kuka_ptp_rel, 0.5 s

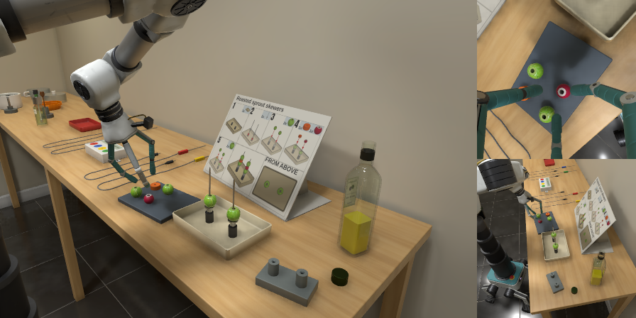R joints 108 -6 -112 112 -105 60 90, 341 193 96, 30 20 -93, -78 -51 -36, 45, tips 0 -29 200, 25 15 199, -25 14 200. Torso joints 423. Camera 288 -672 474, 33 87 -36, 93 -36 0

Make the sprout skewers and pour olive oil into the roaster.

PTP_REL {A1 -1.45, A2 -0.63, A3 -1.28, A4 -0.81, A5 -1.70, A6 -0.54, A7 0.57}
GRIP(45.1)
